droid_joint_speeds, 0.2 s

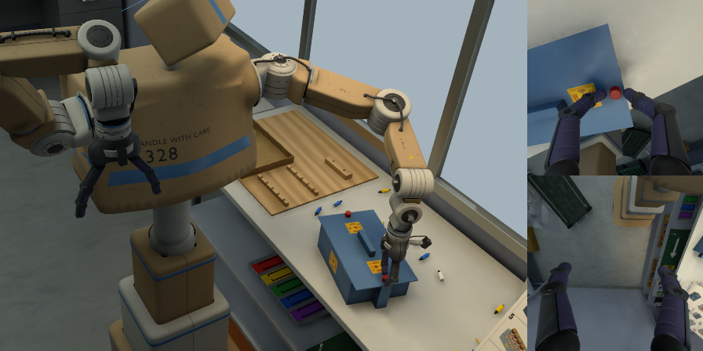R joints 153 31 -105 118 -83 56 84, 266 -221 511, 0 0 -100, 0 100 0, 126, tips 0 -74 146, 0 74 147. L joints 79 50 -104 76 -66 -2 -93, 401 425 109, 0 0 -100, 87 -49 0, 24, tips 0 20 146, 0 -20 146. Torso joints 650. Base. Camera 1111 -497 1222, -66 46 -59, 53 84 7

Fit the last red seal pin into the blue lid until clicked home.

[0.00, 0.00, 0.00, 0.00, 0.00, 0.00, 0.00, 0.00, 0.000, 0.000, 0.000, 0.000, 0.000, 0.000, -0.01, 0.00, 0.00, 0.00, 0.01, 0.00, 0.00, 0.86, 0.000, -0.008, 0.000, 0.000, 0.006, 0.000, 0.000, 0.000, 0.000, 0.00]
